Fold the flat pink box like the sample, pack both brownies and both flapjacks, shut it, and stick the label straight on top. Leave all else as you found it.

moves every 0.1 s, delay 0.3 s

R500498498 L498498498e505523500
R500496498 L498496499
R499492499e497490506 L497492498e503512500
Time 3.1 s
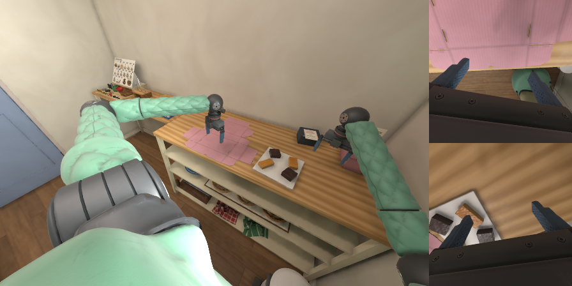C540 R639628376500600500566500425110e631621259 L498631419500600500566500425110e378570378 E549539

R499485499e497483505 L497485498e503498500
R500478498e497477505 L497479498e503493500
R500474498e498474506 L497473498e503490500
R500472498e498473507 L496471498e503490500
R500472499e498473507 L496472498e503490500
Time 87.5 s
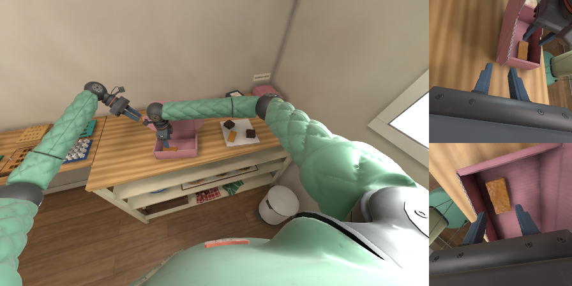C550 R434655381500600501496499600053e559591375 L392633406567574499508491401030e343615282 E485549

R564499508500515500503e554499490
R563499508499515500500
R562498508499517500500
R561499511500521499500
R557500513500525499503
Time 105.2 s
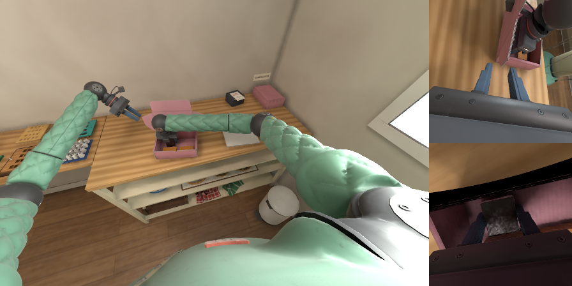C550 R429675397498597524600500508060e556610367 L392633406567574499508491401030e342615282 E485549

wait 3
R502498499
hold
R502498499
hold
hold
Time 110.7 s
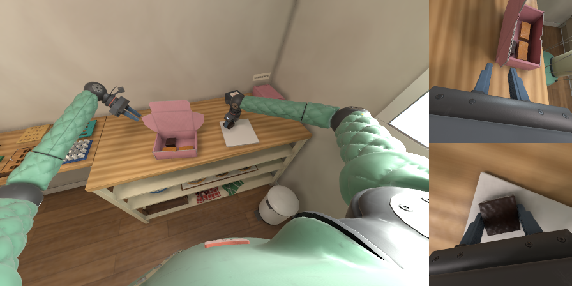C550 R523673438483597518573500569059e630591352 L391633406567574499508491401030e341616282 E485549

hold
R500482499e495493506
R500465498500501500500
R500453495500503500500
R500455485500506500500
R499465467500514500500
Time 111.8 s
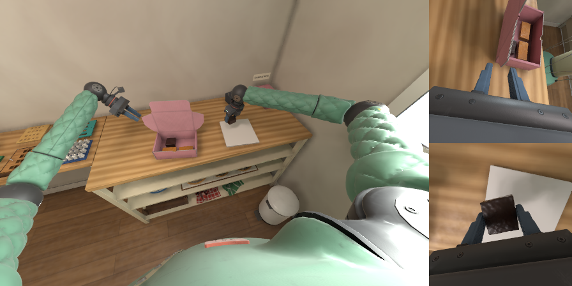C550 R523653425487597521585500552055e638584348 L391633406567574499508491401030e341616282 E485549

R470500441500513500500e481515510
R463499447500508500500e472516516
R452500458499504500497e459521523
R444501471499502500509e447521529
R439500492500502500500
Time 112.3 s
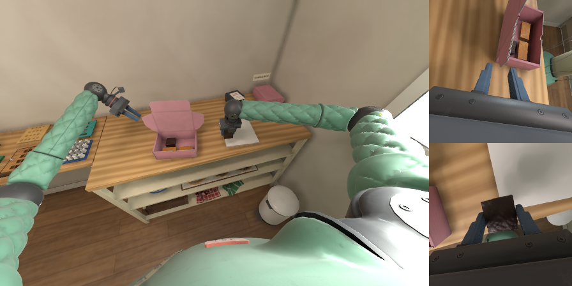C550 R515652393496597524599500516055e639588347 L391633406567574499508491401030e341616283 E485549

R438500510
R439500521500501500500
R441500526e437509523
R442500528501501501500e437503521
R444500527
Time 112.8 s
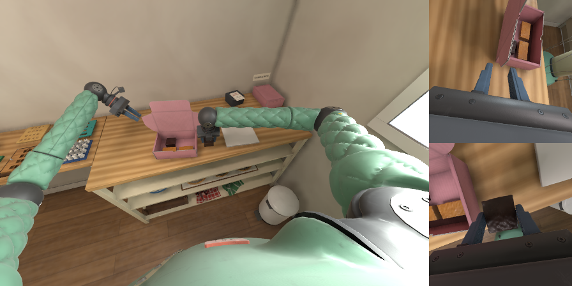C550 R489653382498597524599500510055e613597360 L391633406567574499508491401030e342616283 E485549

R454503523
R465506518
R482504510
R496500503500501500500
hold
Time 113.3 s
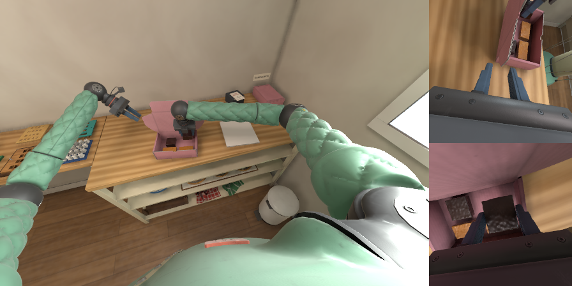C550 R456655396498597524600500509055e583600369 L392633406567574499508491401030e342616282 E485549

hold
hold
hold
R501499500
R502499500
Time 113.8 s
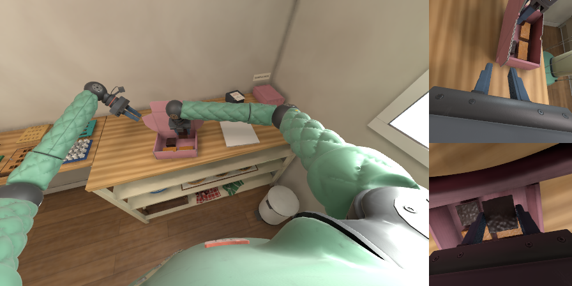C550 R451656399498597524600500508055e578601370 L392633406567574499508491401030e342616282 E485549

hold
hold
hold
hold
R501510499
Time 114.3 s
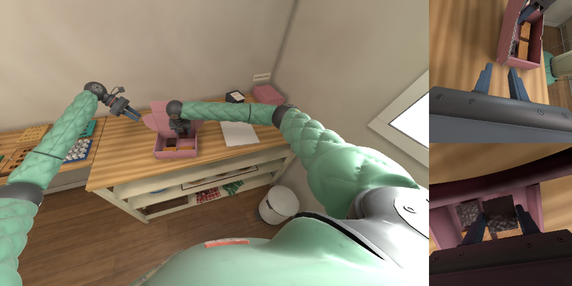C550 R452656399498597524600500508055e578601370 L392633406567574499508491401030e342616282 E485549

R501522499
R502529499501499500500e495512496
R502528500
R502526500
R501524499
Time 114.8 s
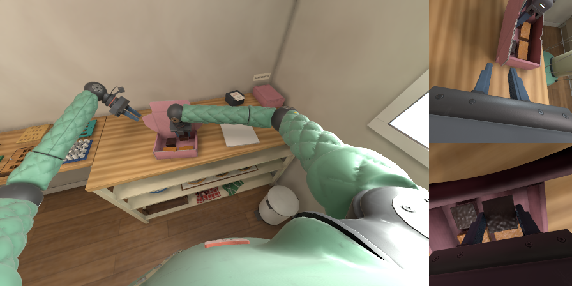C550 R451663399499597524600500508055e578603369 L392633406567574499508491401030e342616282 E485549

R501515500
R501508499500500501513
R501504499
hold
hold
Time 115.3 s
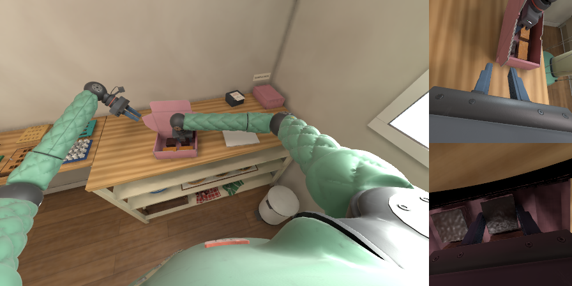C550 R452675400498597525600500509056e577608367 L392633406567574499508491401030e342616282 E485549

hold
hold
hold
hold
hold
R501498499
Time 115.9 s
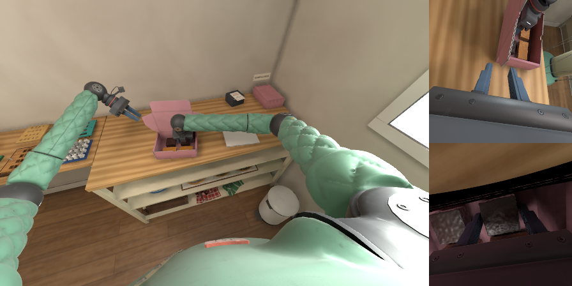C550 R452676399498597524600500509068e578609366 L392633406567574499508491401030e342616282 E485549

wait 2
R502482499
R502465499e497485507
R501456500e497480509
R504456498500499500492e500482508
R514459494501492502500e518483504
R526463490503484504483
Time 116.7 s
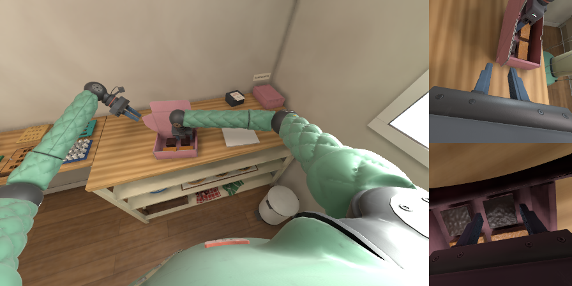C550 R452667399498597525600500509068e578606368 L392633406567574499508491401030e342616282 E485549

R537467487505478506500
R541472484505475507490
R543474483505474508500
R543474484505474508493
R538476488505474507500e556481477
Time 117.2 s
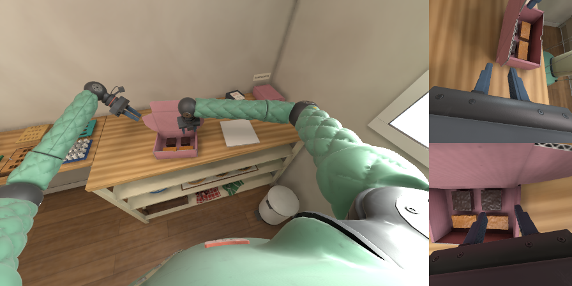C550 R463647395485595528594505533042e595596368 L392633406567574499508491401030e342615282 E485549

R532479495505473507496e550481477
R525484504505473508500e540485479
R517489513505473508500
R511491522506473508500
R505493527506473508500
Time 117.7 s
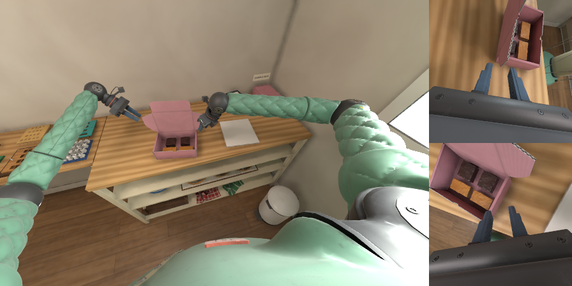C550 R481636390461589524569511572030e627586356 L391633406567574499508491401030e341616282 E485549

R502495530506473508500
R502496531506473508500
R502497529506474507500
R501497525505477507500
R501498514504485504500
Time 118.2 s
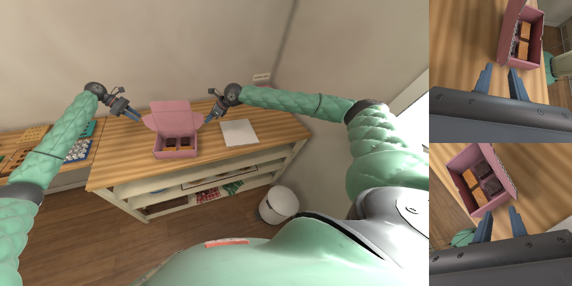C550 R487632404439579505519509598030e637583350 L391633406567574499508491401030e341616282 E485549

R501498504
R500498499501499500500
hold
hold
hold
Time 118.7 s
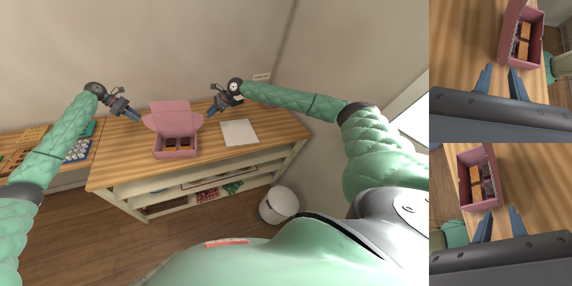C550 R487631412433574492492503600030e633586351 L391633406567574499508491401030e341616282 E485549

hold
R499499499
R499500498
R499499498
hold
